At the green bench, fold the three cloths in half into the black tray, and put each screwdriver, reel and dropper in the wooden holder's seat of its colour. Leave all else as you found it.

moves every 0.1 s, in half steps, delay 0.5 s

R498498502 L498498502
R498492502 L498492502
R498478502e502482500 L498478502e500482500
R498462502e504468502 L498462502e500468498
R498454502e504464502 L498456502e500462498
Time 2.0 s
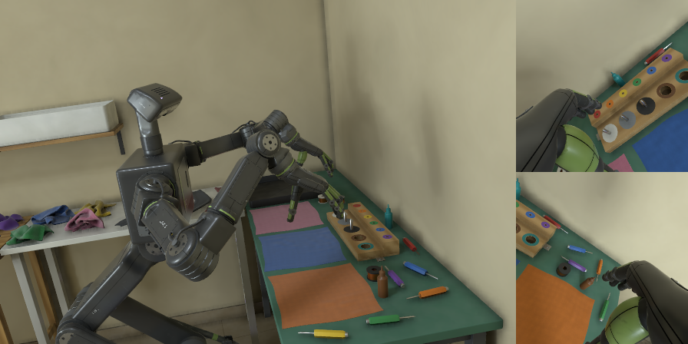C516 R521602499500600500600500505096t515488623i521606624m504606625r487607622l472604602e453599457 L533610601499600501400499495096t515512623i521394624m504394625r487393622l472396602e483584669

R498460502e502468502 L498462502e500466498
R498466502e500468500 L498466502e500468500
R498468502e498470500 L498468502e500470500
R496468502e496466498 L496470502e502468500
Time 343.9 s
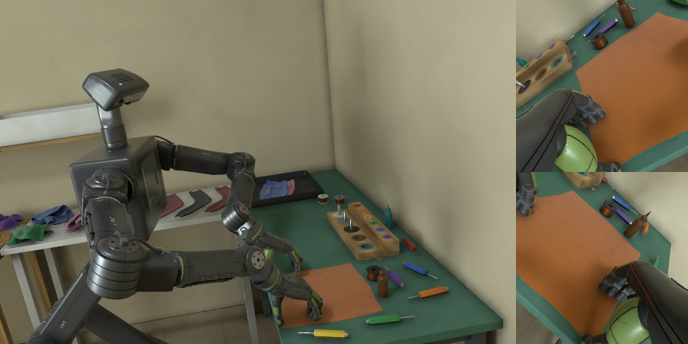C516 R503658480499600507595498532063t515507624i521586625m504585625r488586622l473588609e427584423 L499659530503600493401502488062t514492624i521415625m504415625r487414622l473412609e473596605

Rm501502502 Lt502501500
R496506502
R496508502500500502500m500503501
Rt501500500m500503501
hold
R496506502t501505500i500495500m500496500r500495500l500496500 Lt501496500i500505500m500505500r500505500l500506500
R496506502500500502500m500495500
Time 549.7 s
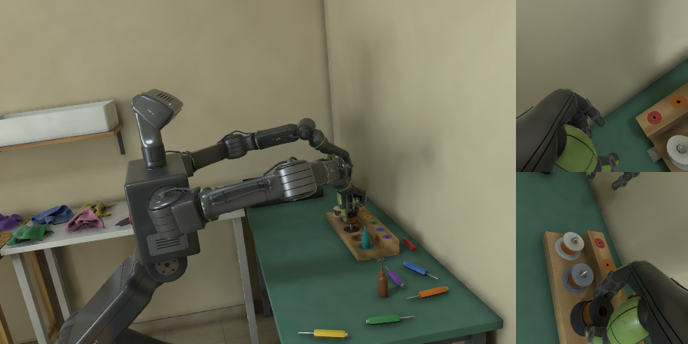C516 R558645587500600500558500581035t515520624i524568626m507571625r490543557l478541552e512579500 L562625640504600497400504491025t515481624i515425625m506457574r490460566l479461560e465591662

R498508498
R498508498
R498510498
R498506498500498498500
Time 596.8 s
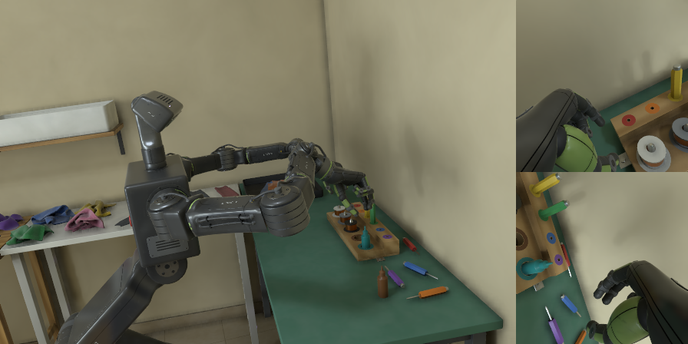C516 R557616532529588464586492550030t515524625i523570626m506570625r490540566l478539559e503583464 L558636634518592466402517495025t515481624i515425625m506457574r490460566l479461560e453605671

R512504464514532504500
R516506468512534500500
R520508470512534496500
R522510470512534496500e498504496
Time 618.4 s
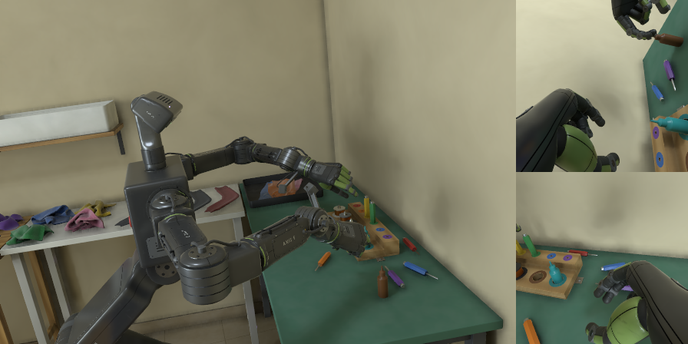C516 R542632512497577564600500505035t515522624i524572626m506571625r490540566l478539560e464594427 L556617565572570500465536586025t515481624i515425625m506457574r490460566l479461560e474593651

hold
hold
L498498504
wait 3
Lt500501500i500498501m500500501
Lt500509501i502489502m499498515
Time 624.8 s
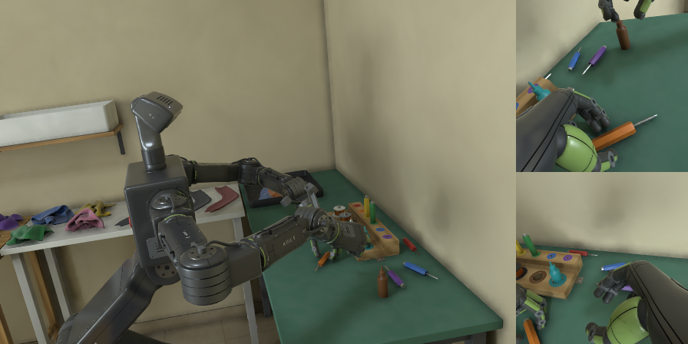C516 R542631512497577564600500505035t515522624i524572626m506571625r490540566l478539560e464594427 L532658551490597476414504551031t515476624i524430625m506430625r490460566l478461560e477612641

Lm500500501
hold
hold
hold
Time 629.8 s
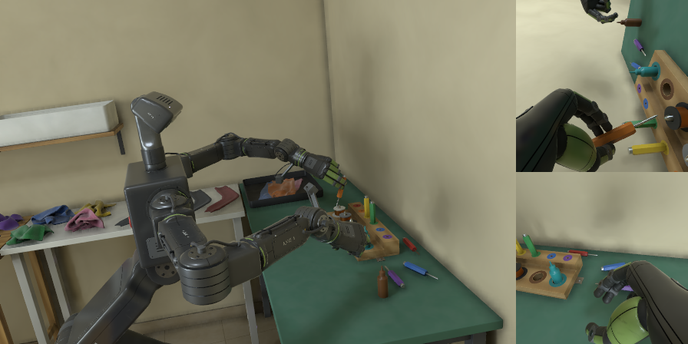C516 R542631512497577564600500505035t515522624i524572626m506571625r490540566l478539559e464594427 L555617594580560503483518597013t515468624i524440625m506439625r490457555l478458551e459592667

L532528530514514476500e508576476
L526528522510510482500
L516518514506506488500
L508508506
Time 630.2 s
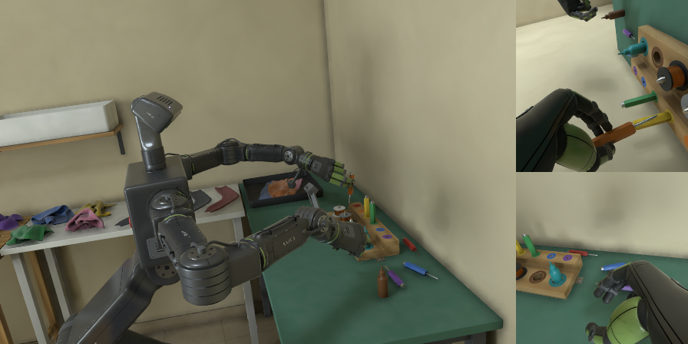C516 R542632512497577564600500505035t515522624i524572626m506571625r490540566l478539560e464595427 L564620603591541498498509600013t515468624i524440625m506439625r490457555l478458551e458598668

L502502502
hold
hold
L496498502500500498500
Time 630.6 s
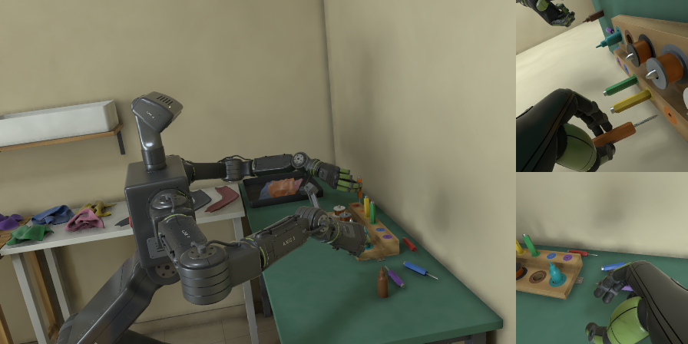C516 R542631512497577564600500505035t515522624i524572626m506571625r490540566l478539560e464594427 L571626608596528492508500600013t515468624i524440625m506439625r490457555l478458551e459615664

hold
hold
L498498500
L498504500t502492498m500505498
L498508500
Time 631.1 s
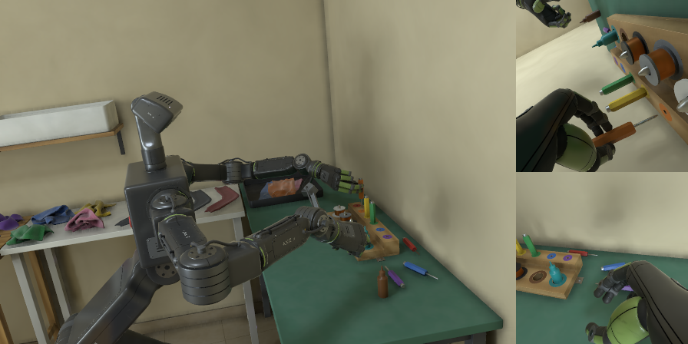C516 R542631512497577564600500505035t515522624i524572626m506571625r490540566l478539560e464594427 L572627608596527492509499600013t515468624i524440625m506439625r490457555l478458551e460617662

L498508502
L498506502
L498508502
L498508500
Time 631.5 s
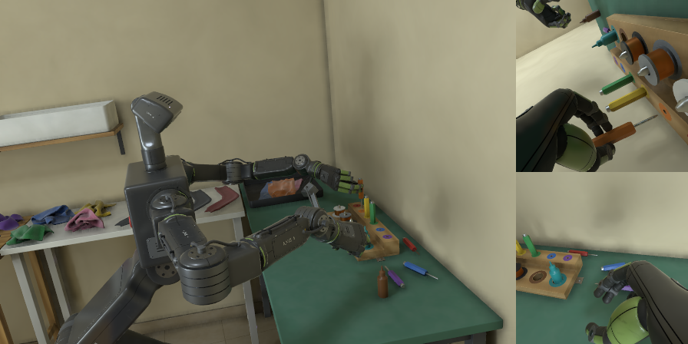C516 R542631512497577564600500505035t515522624i524572626m506571625r490540566l478539560e464594427 L572627609596526492509499600013t515468624i524440625m506439625r490457555l478458551e460617662

L498510500
L498498502t501489497i499505499m500505498
hold
Lt502488496i499506498m500506497
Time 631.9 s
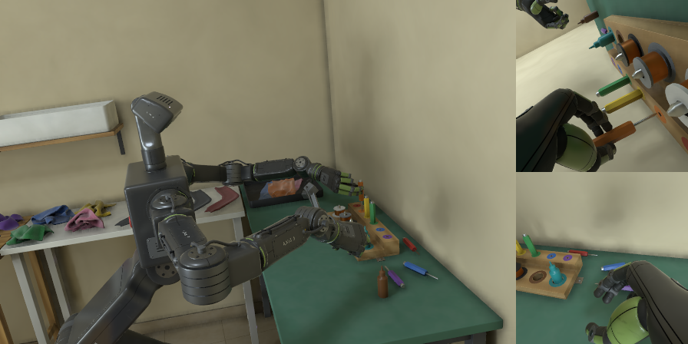C516 R542631512497577564600500505035t515522624i524572626m506571625r490540566l478539560e464594427 L572629609596526492509499600013t516468624i524440625m506439625r490457555l478458551e459619662

hold
hold
hold
L498494502t501491498i500505499m499504499
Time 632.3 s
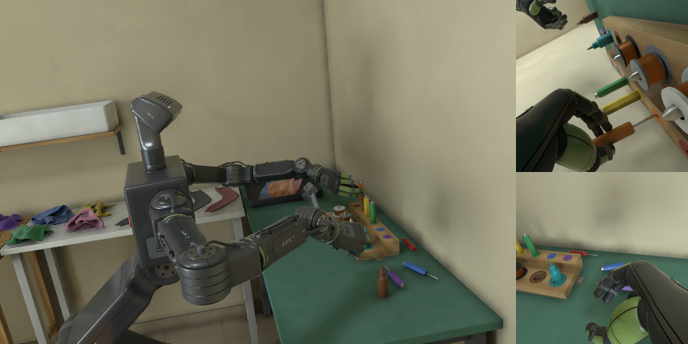C516 R542631512497577564600500505035t515522624i524572626m506571625r490540566l478539559e464594427 L572630608596526492509499600013t515468624i523440625m506439625r490457555l478458551e459620661

L498492502
L496492504
L492494506m500505498
L494494506
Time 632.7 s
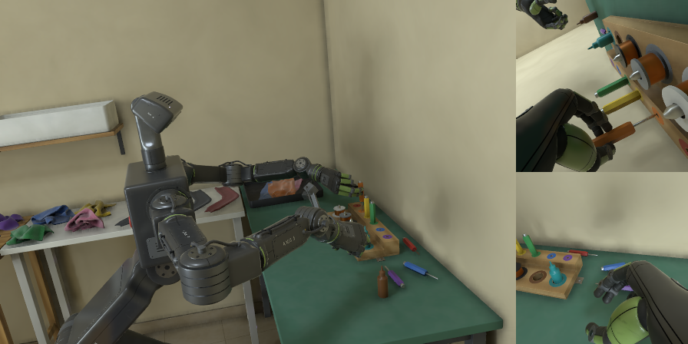C516 R542631512497577564600500505035t515522624i524572626m506571625r490540566l478539560e464594427 L572630608596526492509499600013t515468624i523440625m507440625r490457555l478458551e459620662

hold
hold
hold
L496498500
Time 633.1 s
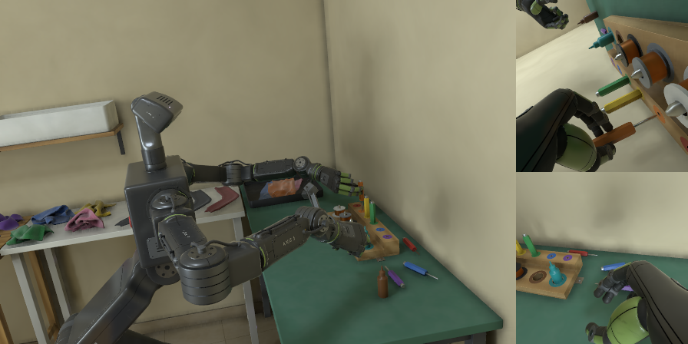C516 R542631512497577564600500505035t515522624i524572626m506571625r490540566l478539559e464594427 L572629609596526492509499600013t515468624i524440625m506440625r490457555l478458551e459619662

hold
L496498500
L496500500
L498502500
L498506500
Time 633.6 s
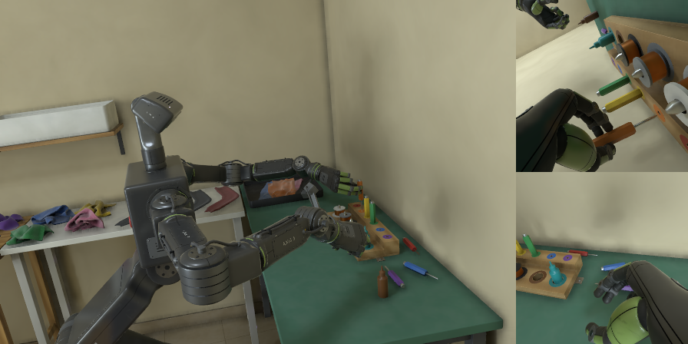C516 R542631512497577564600500505035t515522624i524572626m506571625r490540566l478539560e464594427 L572628609596526492509499600013t515468624i524440625m506440625r490457555l478458551e459619662

L498508500
L498508502
L498508502
L498510502
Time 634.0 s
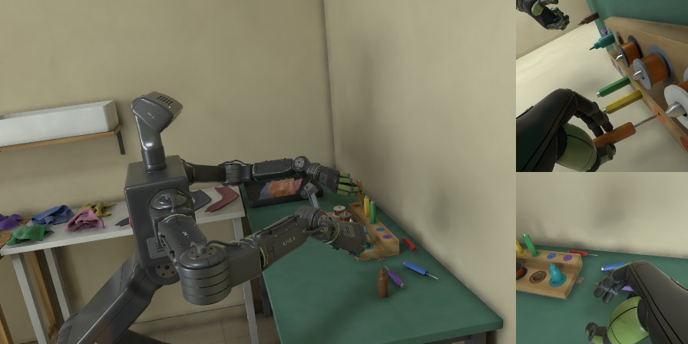C516 R542631512497577564600500505035t515522624i524572626m506571625r490540566l478539560e464594427 L571629609596526492509499600013t515468624i524440625m506440625r490457555l478458551e459619663

L498510502
L496508500
L496508500
L498510502
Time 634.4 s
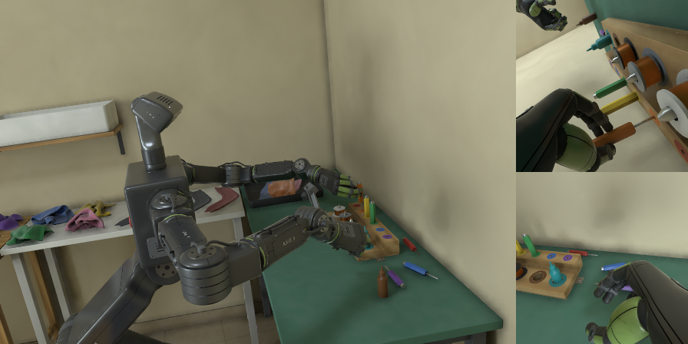C516 R542631512497577564600500505035t515522624i524572626m506571625r490540566l478539560e464594427 L571631609596526492509499600013t515468624i524440625m506440625r490457555l478458551e458621662

L498510502
L498508502t502490497
L498508502
L498508500
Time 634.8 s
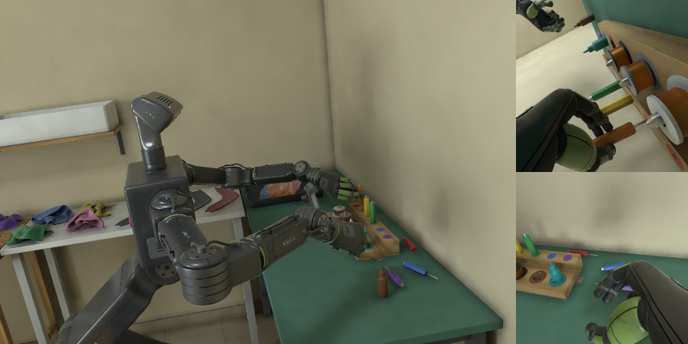C516 R542631512497577564600500505035t515522624i524572626m506571625r490540566l478539560e464594427 L571633609596526492509499600013t515468624i524440625m506440625r490457555l478458551e458622662

L498510500
L498510502
L498508502
L498504500
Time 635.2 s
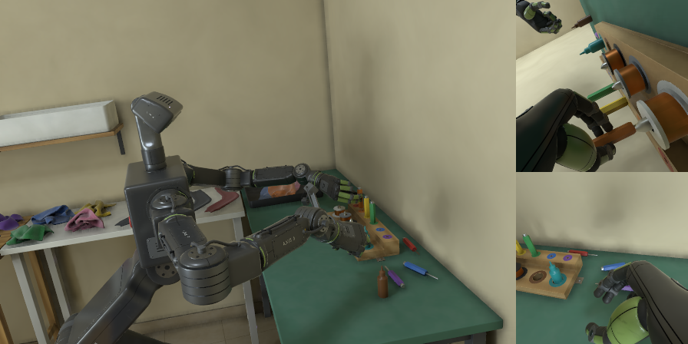C516 R542631512497577564600500505035t515522624i524572626m506571625r490540566l478539560e464594427 L571636609596526492509499600013t516468624i524440625m506440625r490457555l478458551e458624661

hold
hold
Lt502491498m500504499
Lt501496499i499502499m500502499
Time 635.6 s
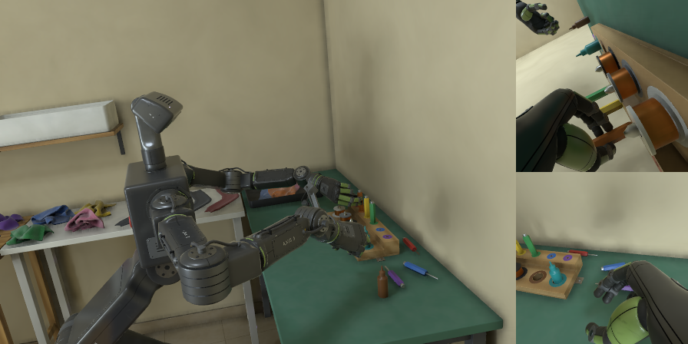C516 R542631512497577564600500505035t515522624i524572626m506571625r490540566l478539559e464594427 L571639609596526492509499600013t516468624i524440625m506440625r490457555l478458551e458626660

Lt500501500i500499500m500499500
Lt500502500i500497500m500497500
Lt500504500i500495500m500495500
Lt500508500i500491500m500492500r500501502l500501501
L498496502500500500500t500506500i500493500r500502506l501502505
Lr500501504l500501504
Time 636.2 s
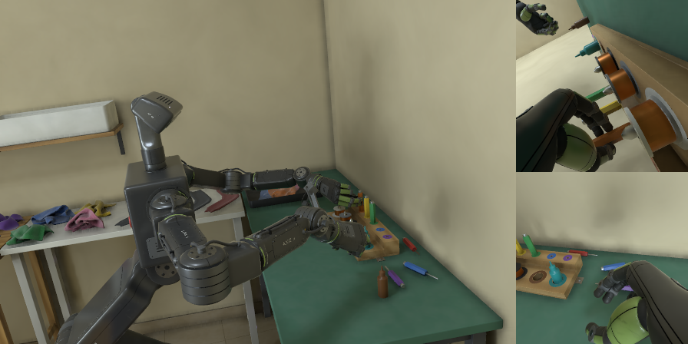C516 R542631512497577564600500505035t515522624i524572626m506571625r490540566l478539560e464594427 L571639609596526492509499600013t515468624i524440625m506439626r490457555l478458551e458626660

Lr500503504l501502504
Lr500502504l501502503
Ll501501503
Lr500500502
